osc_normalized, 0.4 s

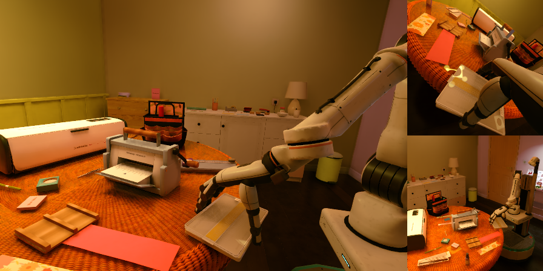R 527 177 16, 9 3 -100, 90 -42 7, 136, tips 21 -19 174, 30 152 175, 6 152 177, -17 152 171, -40 145 147. Base. Camera 517 655 363, 17 -96 -24, -98 -19 5

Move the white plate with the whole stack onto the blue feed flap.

[0.005, -0.001, -0.027, -0.023, -0.053, -0.003, -0.97, 0.000, 0.000, 0.000, 0.000, 0.000, 0.000, 0.000, 0.000, 0.000, 0.000, 0.011, -0.001, 0.000, 0.000, 0.000, 0.000, 0.000, 0.000]
